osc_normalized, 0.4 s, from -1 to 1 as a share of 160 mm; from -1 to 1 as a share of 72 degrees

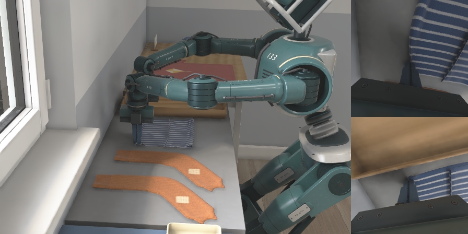R 558 -104 773, -1 0 -100, -100 1 1, 2. L 559 105 773, 0 -1 -100, -100 0 1, 2. Base. Camera 373 1614 1461, 3 -93 -37, -100 -5 3

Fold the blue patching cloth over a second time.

[-0.031, -0.001, 0.081, -0.005, -0.013, -0.001, 0.99, -0.029, 0.000, 0.082, 0.001, -0.010, 0.000, 1.00, 0.000, 0.000, 0.000]
